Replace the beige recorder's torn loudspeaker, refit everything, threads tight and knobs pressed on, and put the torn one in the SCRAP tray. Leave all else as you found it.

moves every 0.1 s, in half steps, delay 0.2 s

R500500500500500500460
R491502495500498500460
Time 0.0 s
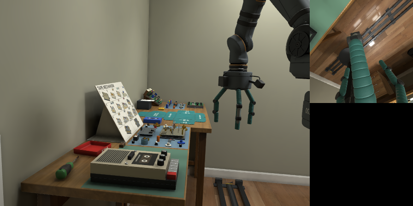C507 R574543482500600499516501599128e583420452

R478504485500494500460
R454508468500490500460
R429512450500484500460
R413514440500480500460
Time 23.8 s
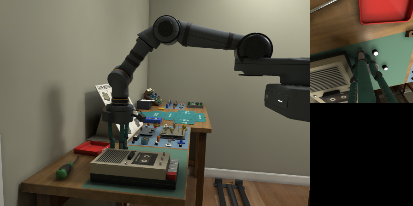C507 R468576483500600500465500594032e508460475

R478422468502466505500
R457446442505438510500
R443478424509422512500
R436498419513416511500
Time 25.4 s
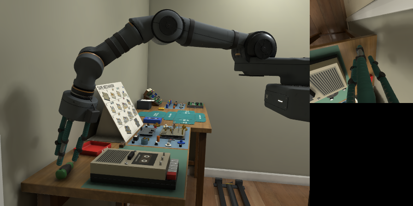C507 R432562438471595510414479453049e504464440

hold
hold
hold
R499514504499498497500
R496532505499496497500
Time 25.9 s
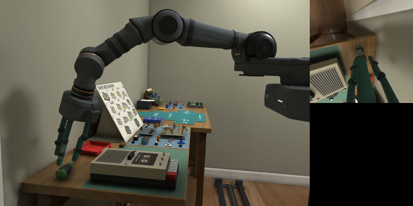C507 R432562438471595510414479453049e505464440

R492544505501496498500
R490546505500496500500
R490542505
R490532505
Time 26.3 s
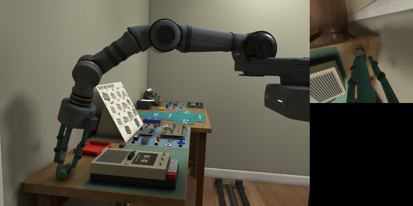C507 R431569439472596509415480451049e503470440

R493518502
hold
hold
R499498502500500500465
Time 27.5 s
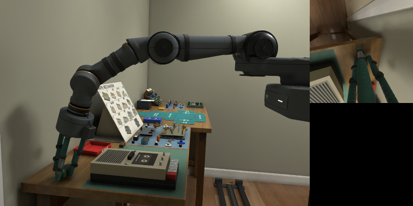C507 R429575440472596508416480450040e502479440

R513460499502504501500
R527434512504526500500
R541422528507550498500
R548432543512572502500e517438483
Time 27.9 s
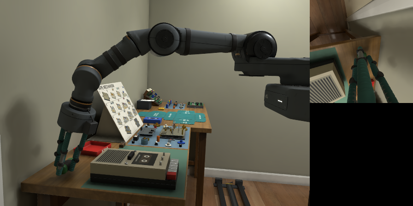C507 R431569440472595510414480453040e503473441

R549450558516588508500e509470480
R546458566522594515500
R544460565524592522500
R546458561528590529500
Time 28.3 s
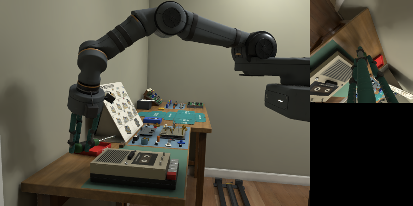C507 R441555451480592533403477505040e506459438

R547456564529588536500
R547458564531584543500
R547458564535580549500
R547456564538574554500
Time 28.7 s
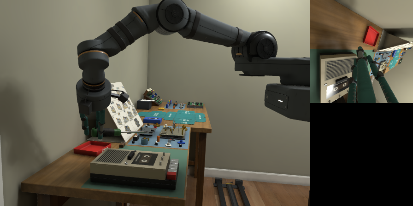C507 R451546465491580560434450556040e507457433

R547456562538568559500
R547456562540564564500
R547456562544558567500
R546456561546552572500
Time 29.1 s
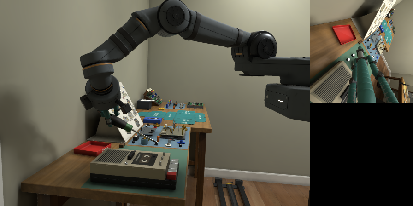C507 R461536478500558582495418558040e507459431

R547456562547544575500e499536515
R548456560548536577500e502540522
R544462559546530577500e496540522
R534500542536520558500e494558517
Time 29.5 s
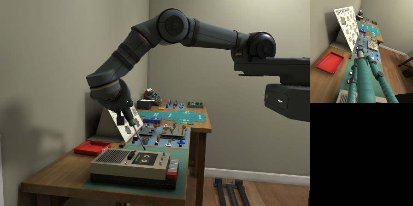C507 R472525493508525596564424514040e507467434

R521540525523510536500
R509548510513504517500
R503538503
R502524501
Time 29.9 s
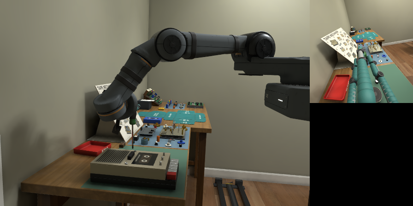C507 R477529500513509599584447494040e506477437

R500518500498498499500
hold
hold
hold
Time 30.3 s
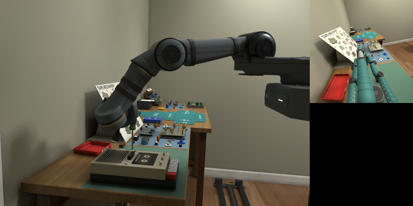C507 R478533500512508599585447493040e506483437

hold
hold
R498506499492500499500
R498506499483500500500
R498506493471500502500
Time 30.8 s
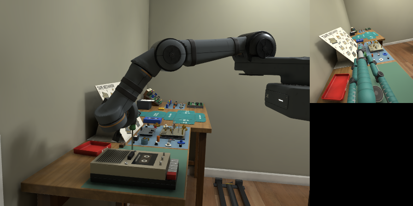C507 R478533499512508599585447493040e506484436

R498508489460500504500
R496508492453500506500
R499508497449500507500
R499510502446500508500
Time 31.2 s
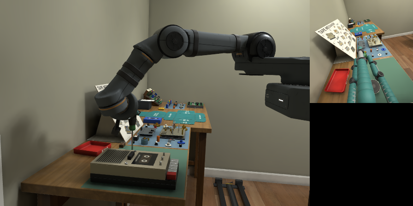C507 R478533498512526596586449503040e508472439

R499510504446500508500
R499512504447500506500
R497514503447500506500
R498514506444500507500
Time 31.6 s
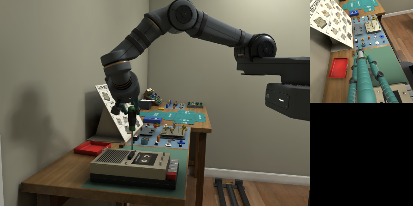C507 R478533497510561579588458521040e515452451

R499514508446500508500
R499514508450498507500
R497514508457498506500
R498514506468500505500
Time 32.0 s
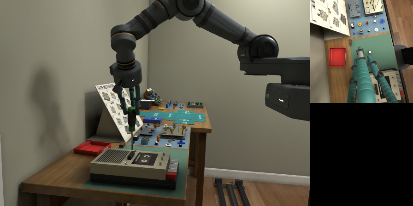C507 R478533498507587549590474534040e523440467

R496512505479500505500
hold
hold
hold
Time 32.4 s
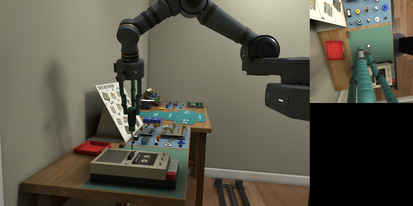C507 R478534498504596527591485540040e527437477

hold
hold
hold
hold
R497490503
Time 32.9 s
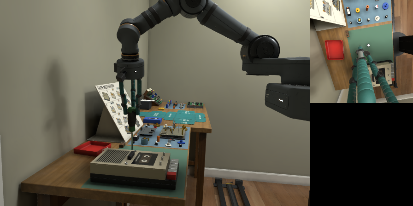C507 R478534498504596526591486540040e527437477

R497466503
R499426502
R503398497497504501500
R507402481496526505500
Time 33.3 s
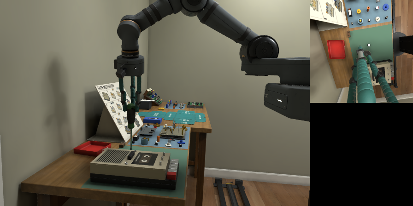C507 R478526499502597526591487540040e530432477

R511426466492552510500
R513460447489576513500
R517488436488594515500e510496489
R519500432487602512500
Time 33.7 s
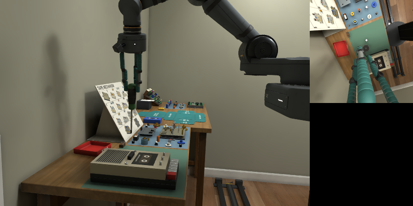C507 R479510494503598521599494514040e534426476

R520500433485604512500
R520500433486604508500
R520500433488604504500
R518500434489600500500
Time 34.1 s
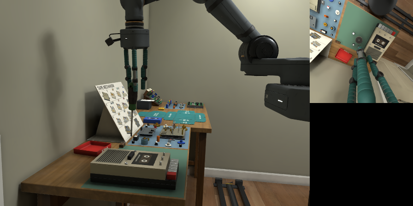C507 R483510479505600509581501441040e537424474

R517502442490588498500
R514516461494558498500
R511528481496528499500
R505522491498510499500
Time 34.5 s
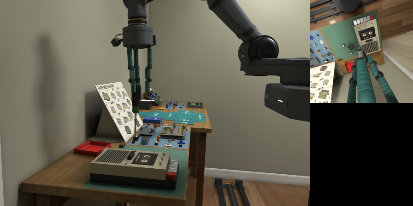C507 R487510465507600498524496403040e539422471

hold
hold
hold
hold
hold
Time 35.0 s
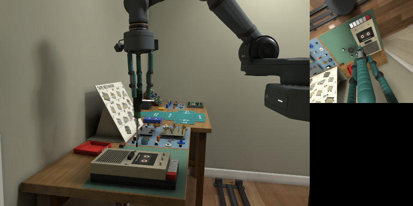C507 R488514463507600496516495401040e539423471

hold
R497508501
R496516500
R496516500
R498512499
R501510498
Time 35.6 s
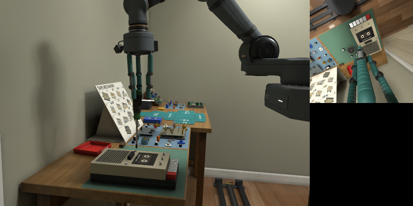C507 R487516464507600496517495402040e538424471

R500508500499494502500
R502506505500452500500
R500506511501406498500
R496506511501386498500e495510496
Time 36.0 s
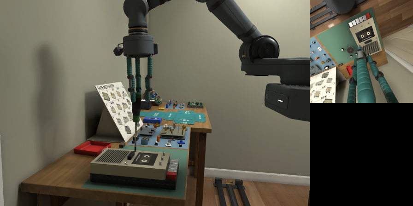C507 R487518464506600497518495402040e538424471

R496506511502382501500e499510497
R495506509502382501500
R493506508502382501500
R489506507502382501500
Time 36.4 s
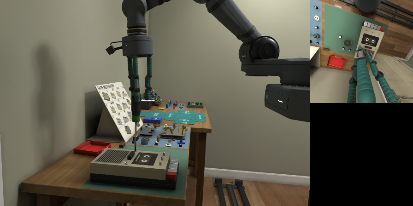C507 R487518466507600502582495444040e537425470

R487504506502382501500
R487504501502382501500
R487504500502382501500
R486504497502382501500
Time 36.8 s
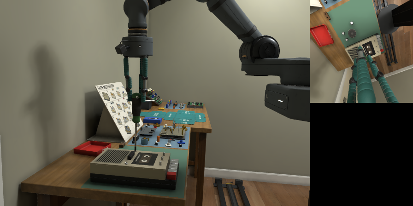C507 R485518467503600506596496529040e538424469

R489504494500382500500
R490504492499382502500
R493504491499382502500e511504510
R494504487499382502500
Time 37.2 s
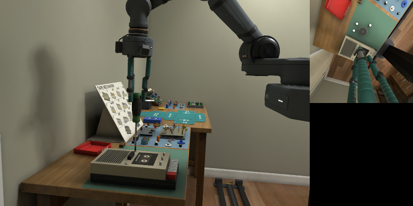C507 R483518467497600506538495593040e539423469

R496504488499384502500
R499504487500382500500
R501504485500382500500
R504504489500382500500
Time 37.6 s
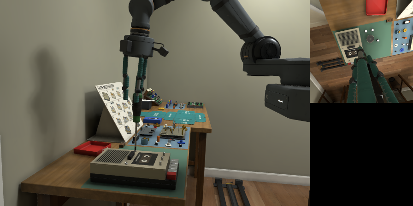C507 R482518465493600501452496588040e541423471

R508504490497382501500
R509504493498384499500
R508504495500392500500
R506504496500432500500
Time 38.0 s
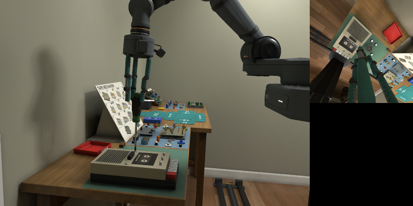C507 R483518462495600495402495517040e541423472

R503504499498476499500
hold
hold
R500496500500500500500
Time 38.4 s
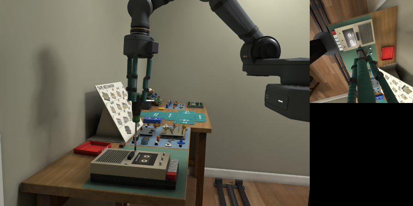C507 R484518462498600493406495466040e540423472

R498488499500508500500
R493488502500548500500
R492496505499594497500e502502501
R491500507498612499500e504504501
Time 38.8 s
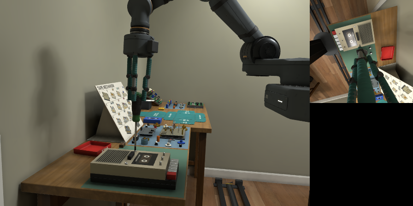C507 R484517462497600493405495468040e541423472

R490500509500616500500
R495498509500616500500
R497498509500616500500
R498500510498616499500
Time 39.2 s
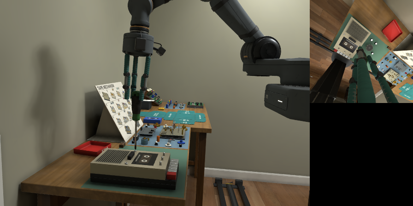C507 R482516463494600497411496544040e541423472

R502500511498616499500
R504500512500618500500
R507500511500616500500
R508500507500616500500e496506499
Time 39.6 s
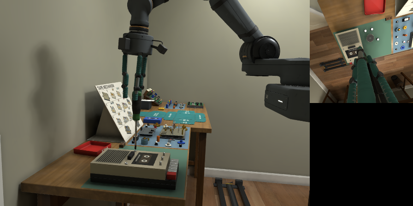C507 R481516466494600502478497597040e541422470

R511500506500618500500e496510500
R511500504500618500500
R512500502498616499500
R511500498498616499500
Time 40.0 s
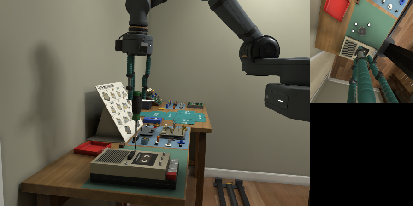C507 R483516467499600506562496578040e540423470

R512500496500616500500
R511500493500616500500
R508500490500616500500
R505498491500616500500
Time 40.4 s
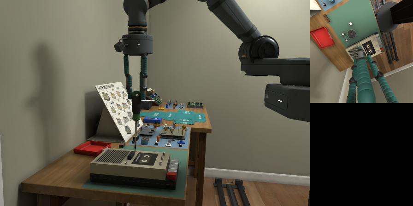C507 R486516467504600505600495501040e538424470

R504498489500618500500
R502500488498618499500e504502508
R500500489498608499500e505506510
R500500494498566499500
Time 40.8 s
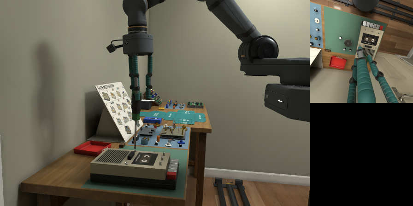C507 R487516465507600500564496423040e538423470

R501500498500522500500
R499500497500504500500
hold
R500500500
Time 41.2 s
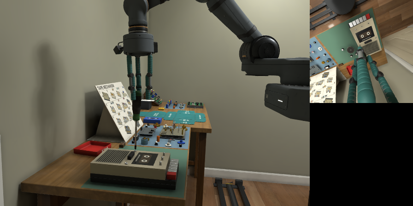C507 R487516464506600496517495402040e538424471

R502508501
R502514501500492500500
R500510504502452501500
R500504511502406501500
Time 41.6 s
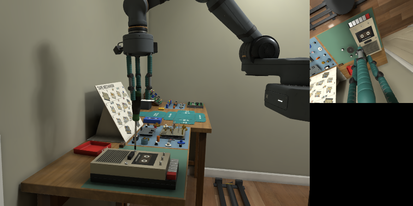C507 R487517464506600496517495402040e538424471

R498504512500386500500
R495504513500382500500
R494504511502382501500
R493504508501382503500
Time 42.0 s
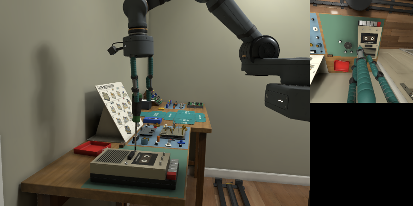C507 R487518465507600500568495427040e537425470

R489504507500382500500
R487504506500382500500
R488504504500382500500e508502503
R489504500500382500500e509506505
